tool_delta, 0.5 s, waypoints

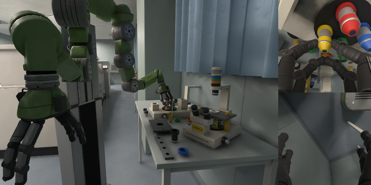R -199 188 301, 0 100 0, 38 0 93, 126, tips 18 -74 147, 18 74 147, -18 74 147, -18 -74 147. L 230 288 1122, 30 90 -30, 71 0 71, 18, tips 19 17 145, 18 -17 146, -18 -3 146, -18 6 145. Base. Camera 1195, 0 17 99, 100 2 0

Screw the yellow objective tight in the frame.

R500500500 L501496498516500535485t499472485i500541474m500539469r500462472 B500500500
